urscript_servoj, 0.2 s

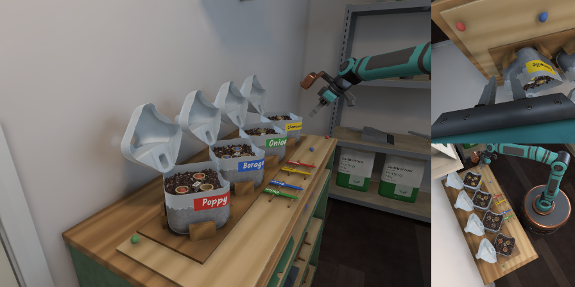R joints 29 1 100 31 57 -60, 716 -251 142, 54 19 -82, -33 94 0, 29. Camera 124 787 436, 73 -59 -36, -64 -77 -2
servoj([0.5027, 0.0244, 1.7492, 0.5372, 0.9951, -1.0485])
rq_move(188)

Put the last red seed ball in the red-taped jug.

servoj([0.5946, 0.0419, 1.8057, 0.5875, 0.9765, -1.1772])
